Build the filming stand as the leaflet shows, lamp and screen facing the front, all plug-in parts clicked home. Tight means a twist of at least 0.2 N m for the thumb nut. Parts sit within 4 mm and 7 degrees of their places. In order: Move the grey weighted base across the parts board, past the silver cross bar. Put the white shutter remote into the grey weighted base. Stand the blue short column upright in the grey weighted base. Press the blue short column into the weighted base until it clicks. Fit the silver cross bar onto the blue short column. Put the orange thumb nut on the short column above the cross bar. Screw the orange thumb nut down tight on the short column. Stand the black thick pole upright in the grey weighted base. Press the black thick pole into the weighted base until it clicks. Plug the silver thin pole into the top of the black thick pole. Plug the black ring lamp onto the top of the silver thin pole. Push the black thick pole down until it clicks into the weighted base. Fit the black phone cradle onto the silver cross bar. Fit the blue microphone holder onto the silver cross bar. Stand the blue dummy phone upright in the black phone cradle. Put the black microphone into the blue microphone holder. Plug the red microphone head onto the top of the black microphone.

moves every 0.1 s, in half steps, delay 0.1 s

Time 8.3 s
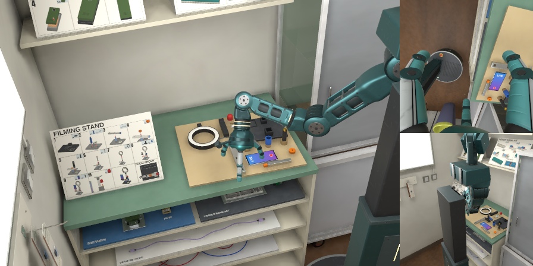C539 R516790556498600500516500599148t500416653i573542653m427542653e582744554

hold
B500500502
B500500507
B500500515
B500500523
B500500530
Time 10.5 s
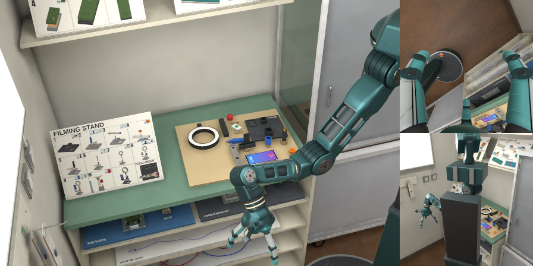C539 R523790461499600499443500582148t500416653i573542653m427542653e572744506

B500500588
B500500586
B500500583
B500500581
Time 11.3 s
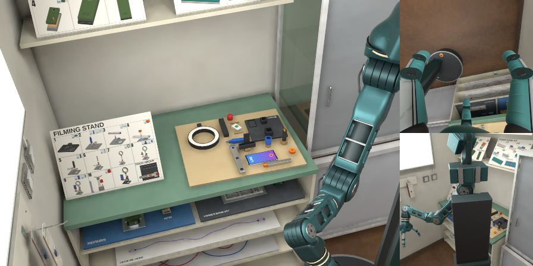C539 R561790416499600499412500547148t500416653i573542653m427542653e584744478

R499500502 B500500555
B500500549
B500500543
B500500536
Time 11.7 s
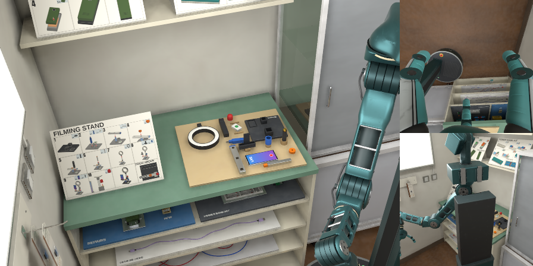C539 R579790405499600499405500532148t500416653i573542653m427542653e591744470

R497500501 B500500528
B500500521
B500500513
B500500506
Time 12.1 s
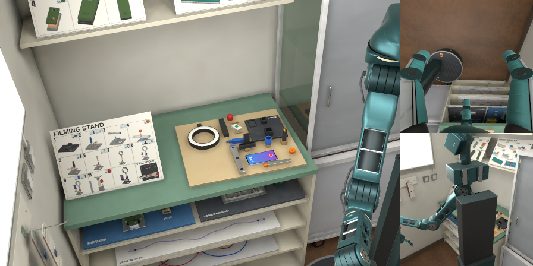C539 R588790401500600499403500524148t500416653i573542653m427542653e595744466

R499498502 B506500501
B518500500
B533500500
B546500500
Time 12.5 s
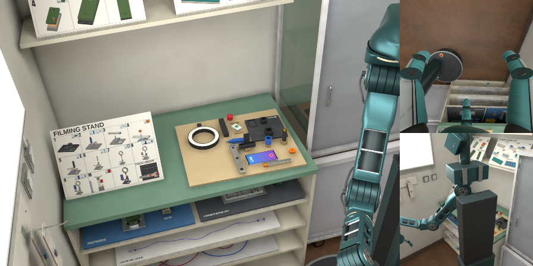C539 R588790400499600498403499523148t500416653i573542653m427542653e593744466

B556500499
B563500500
B566500500
B564500500
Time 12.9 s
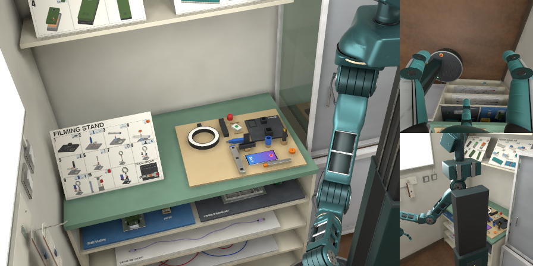C539 R565790400500600499403500523148t500416653i573542653m427542653e572744466

B558500500
B550500500
B539500500
B525500500
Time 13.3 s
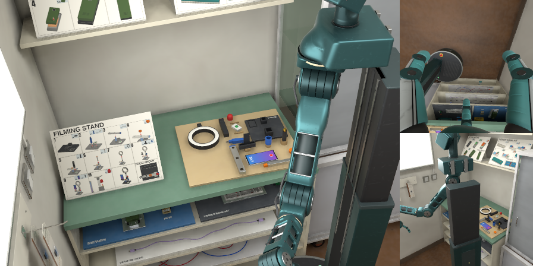C539 R540790401500600498403500523148t500416653i573542653m427542653e548744466

B510500499
B501500494
B499500483
B499500470
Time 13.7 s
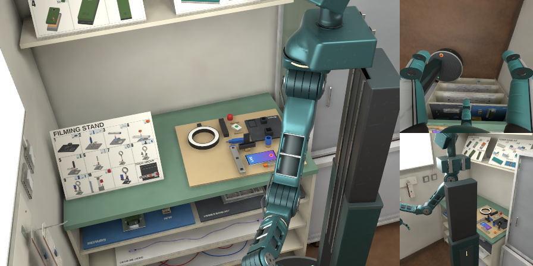C539 R533790401500600499403500523148t500416653i573542653m427542653e541744466

R495500502 B500500457
B500500447
R492502503 B500500438
B500500431
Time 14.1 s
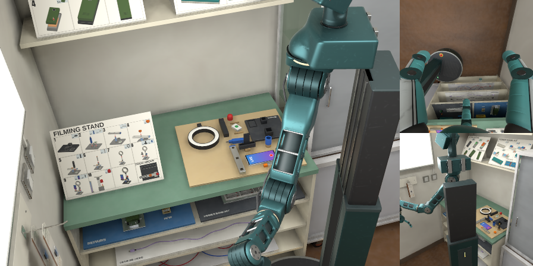C539 R521790407499600499406500534148t500416653i573542653m427542653e536744471

B500500425
B500500420
B500500417
R496500501 B500500416
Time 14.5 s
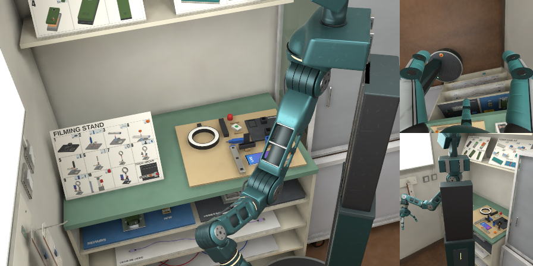C539 R500790422499600499415500553148t500416653i573542653m427542653e527744482

B500500418
B500500422
B500500426
B500500433
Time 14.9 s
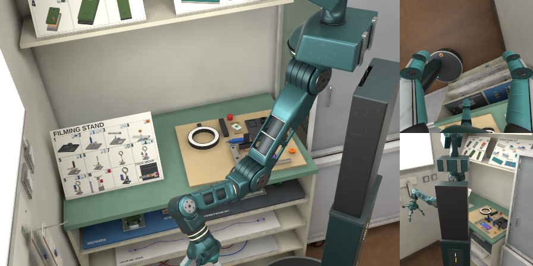C539 R479790443499600499429500571148t500416653i573542653m427542653e520744495

B500500442
R502500498 B500500452
B500500462
B500500474
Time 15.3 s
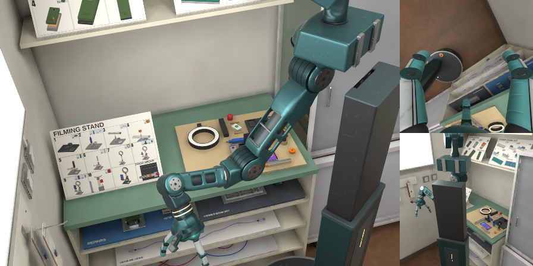C539 R468790462499600499443500582148t500416653i573542653m427542653e517744506

B500500486
R501500498
hold
hold
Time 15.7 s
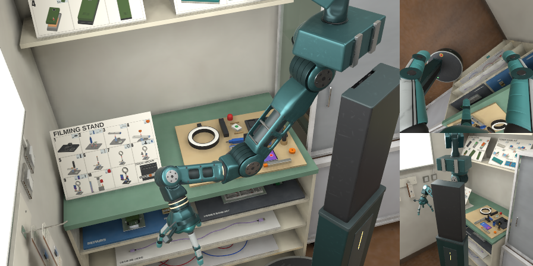C539 R466790467499600499447500585148t500416653i573542653m427542653e517744509

hold
hold
R500502500
R500510500e500510500
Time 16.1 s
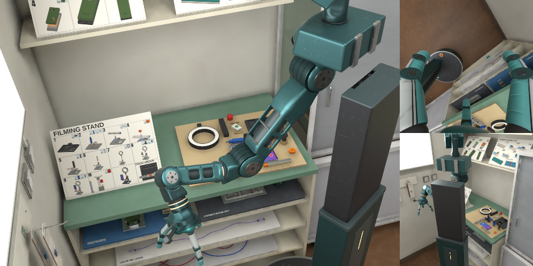C539 R466790467499600499447500585148t500416653i573542653m427542653e517744509

R500526500e500528500
R500542500e500544500
R500554500e502550501
R500556500e502548501
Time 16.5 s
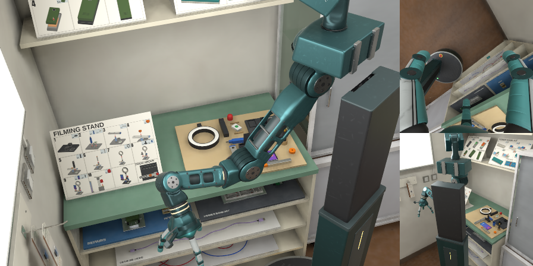C539 R466797467499600499447500585148t500416653i573542653m427542653e517749509

R501552502e502546501
R500544500e500544500
R500540500e500544500
R500532500e500544500
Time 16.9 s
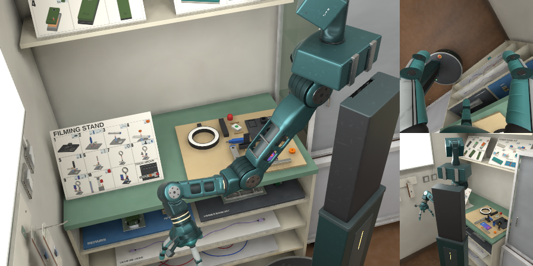C539 R466807467499600499447500585148t500416653i573542653m427542653e517758509

R500518500e500530500
hold
hold
hold
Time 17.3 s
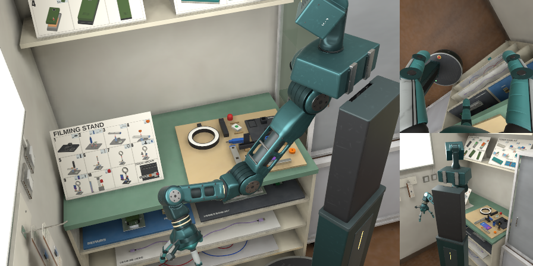C539 R466810467499600499447500585148t500416653i573542653m427542653e517764509

hold
hold
E487500
E460500
E425500
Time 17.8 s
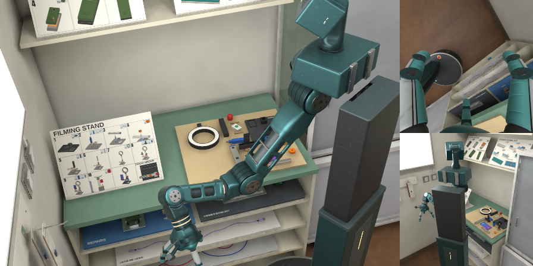C539 R466810467499600499447500585148t500416653i573542653m427542653e517764509

E393500
E372500
E366500
E377500
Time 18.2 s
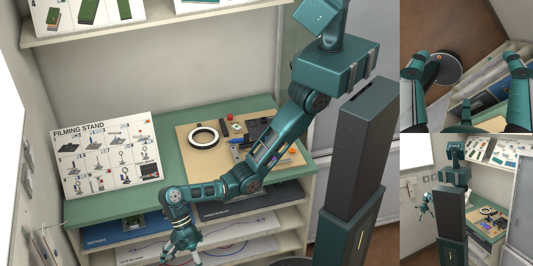C539 R466810467499600499447500585148t500416653i573542653m427542653e517764509

E405500
E442500
hold
hold
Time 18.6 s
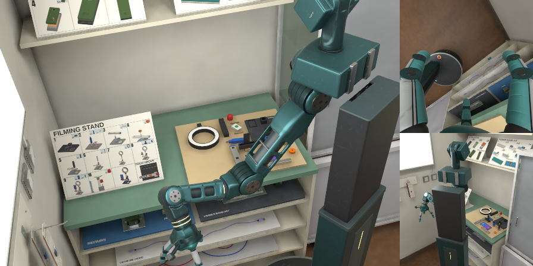C539 R466810467499600499447500585148t500416653i573542653m427542653e517764509

hold
hold
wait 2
R501502516500506500500
R502506537501512503500
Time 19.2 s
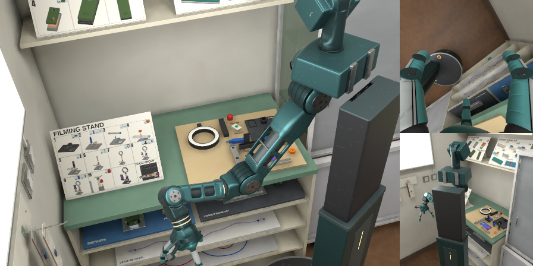C539 R466810467499600499447500585148t500416653i573542653m427542653e517764509

R506510565500520504500
R510510588501528507500
R516508604500536509500
R520506608500538509500
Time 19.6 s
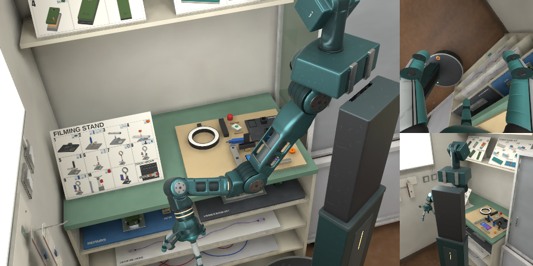C539 R467812479496600500459499591148t500416653i573542653m427542653e522770516

R523506607501538507500
R525506606502538505500
R525504604501540507500
R525502604501540507500
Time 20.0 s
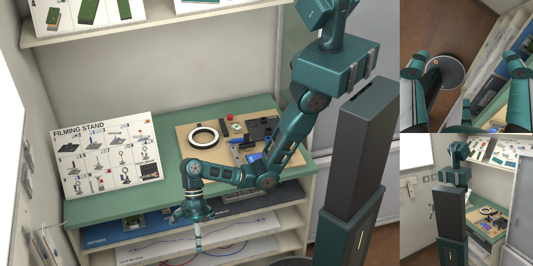C539 R471813501490600501485497599148t500416653i573542653m427542653e535778527

R523502603502538505500
R523504603502538505500
R521504602502538505500
R522506605504540506500
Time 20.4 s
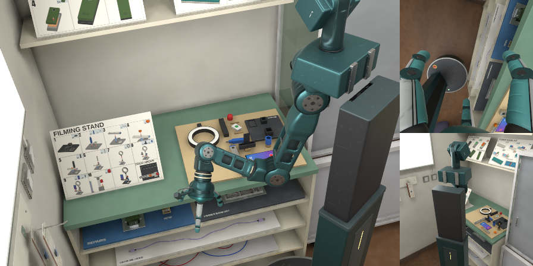C539 R475814522486599504513497599148t500416653i573542653m427542653e546782533

R522506605504540506500
R524506605504538506500
R525504606504538506500
R527504607504540504500
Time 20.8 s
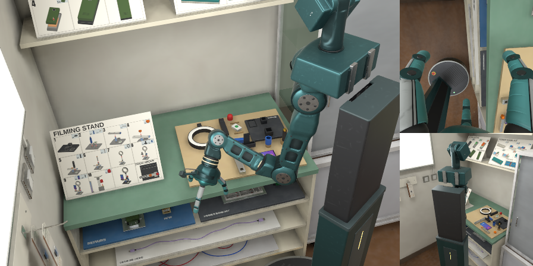C539 R480815544484598509540498592148t500416653i573542653m427542653e554783536

R529504608504540504500
R530506606504538504500
R531506605504538504500
R533504605503540504500
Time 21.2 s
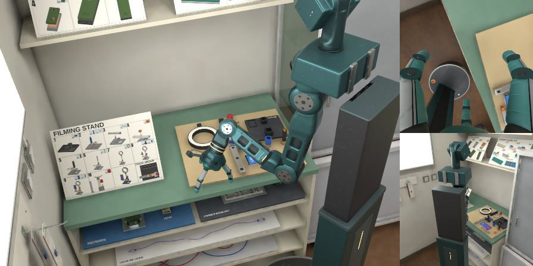C539 R486815566484597516563498577148t500416653i573542653m427542653e558784538

R533502604504540502500
R532502603504540502500
R530502602504540502500
R527502603504540502500
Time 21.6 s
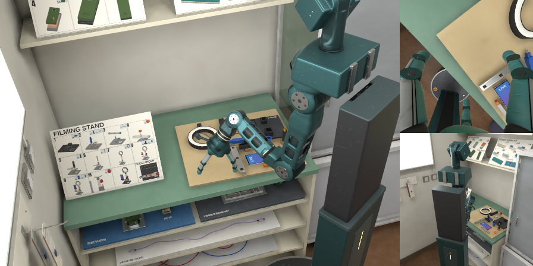C539 R492816588487597521583499556148t500416653i573542653m427542653e558783541

R525502602502540501500
R523502603503540499500
R521502602503538499500
R519502601500538500500
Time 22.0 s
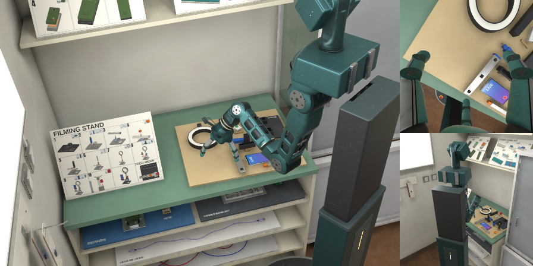C539 R498817609493597525595499531148t500416653i573542653m427542653e555782549

R521500602500540500500
R521498602501540498500
R525498599501540498500
R527498598501540498500
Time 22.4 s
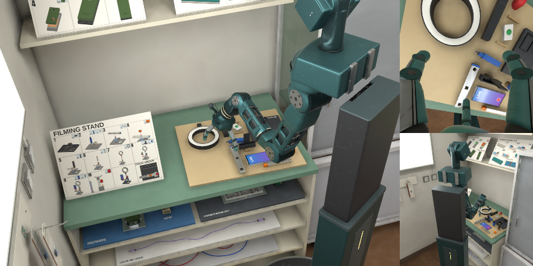C539 R502817630500597525600499503148t500416653i573542653m427542653e551778560

R534498593501538498500
R542498590501538498500
R553500582500538496500
R563502576500540496500
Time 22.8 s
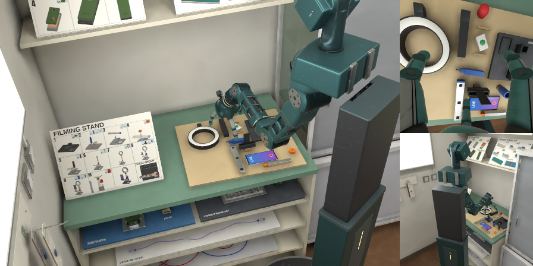C539 R509817650509597523597497476148t500416653i573542653m427542653e549772573

R576504567501540494500
R588508557501538494500
R597512543499536493500
R604514534498534495500
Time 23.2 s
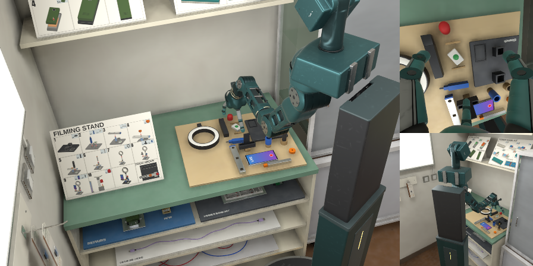C539 R525818664518596519586493450148t500416653i573542653m427542653e550767581

R607516519496532494500
R607518509496532494500
R605518501497530492500
R596518496496526494500
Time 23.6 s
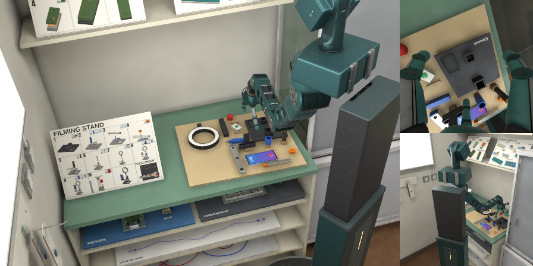C539 R546821668526596511572489431148t500416653i573542653m427542653e557765585

R574514494498520495500
R549510495497512496500
R524506496499506497500
hold
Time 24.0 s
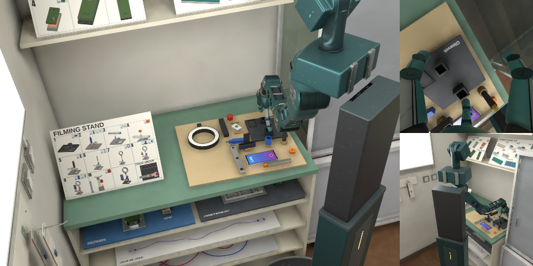C539 R562824667530595505560485422148t500416653i573542653m427542653e562766585

hold
hold
hold
hold
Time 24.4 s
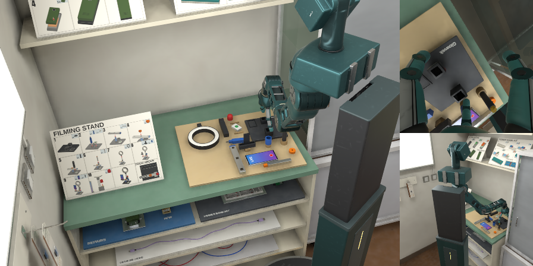C539 R563824667531595505559485421148t500416653i573542653m427542653e562766585

R496502494
R494504490
R489512486500498500500
R488518488
R492524489500498500500
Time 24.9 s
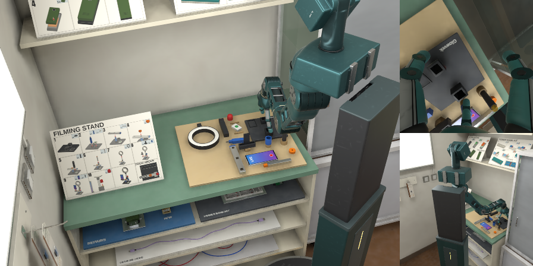C539 R562825666531595505560485421148t500416653i573542653m427542653e562767583

R496524494
R499520497
R500512500
R500506500
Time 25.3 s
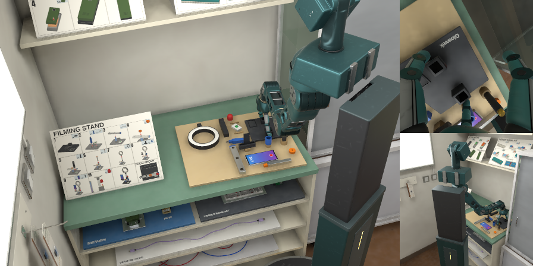C539 R561830664531595505560485422148t500416653i573542653m427542653e561768582

hold
hold
Rt500503500i498499500m502499500
Rt500508500i493496500m507496500
Rt500512500i490494500m510494500
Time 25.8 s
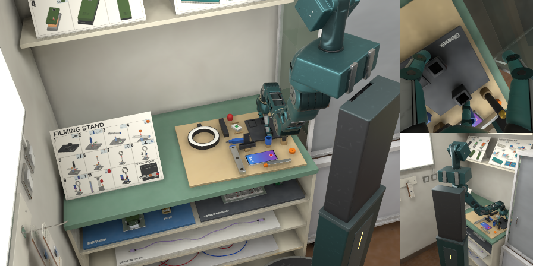C539 R561831664531595505560485422148t500418653i571541653m429541653e561768582

Rt500510500i490495500m510495500
Rt500498500i491495499m498501500
Rt500496501i491495500
Ri490494500
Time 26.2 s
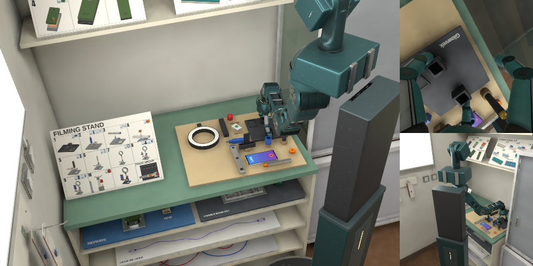C539 R561831664531595505561485422134t500421652i558534653m431540652e561768582

Ri490494500
Ri490494500
Ri490494500
Ri490494500
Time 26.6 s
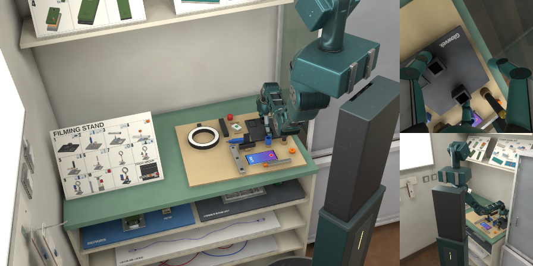C539 R561831664531595505560485422127t500419653i547527653m430540652e561768582

Rt500510501i494496499m509495502
Rt500526502i479488495m529484504
Rt500503499i497498500m499500500
Rt500513501i491495498m514492503
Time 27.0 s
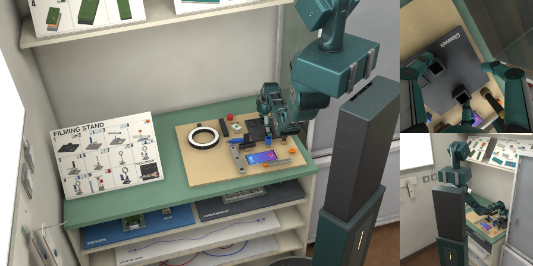C539 R561831664531595505560485422110t500424653i531518650m433539653e561768582

Rt500527502i482489493m533481503
Rt500542500i467481482m552470497
Ri474485485
Ri488493494
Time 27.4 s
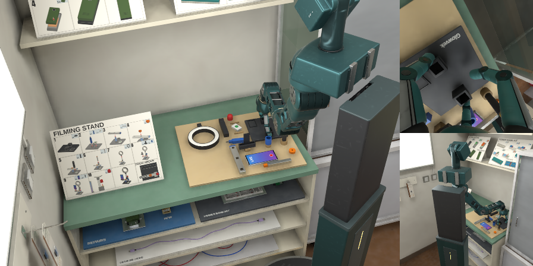C539 R561831664531595505561484422091t500425652i508505640m433539653e561768582

Ri501501504m550472498
Ri504503506
Ri503501503
Ri500500499
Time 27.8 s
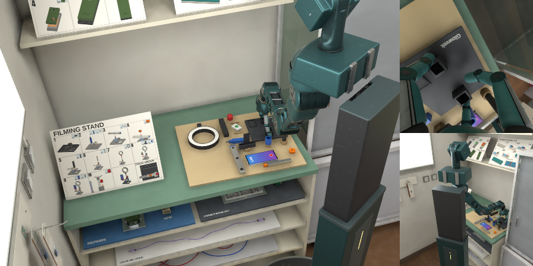C539 R561831664531595505561484422088t500426652i505503641m433539653e561768582

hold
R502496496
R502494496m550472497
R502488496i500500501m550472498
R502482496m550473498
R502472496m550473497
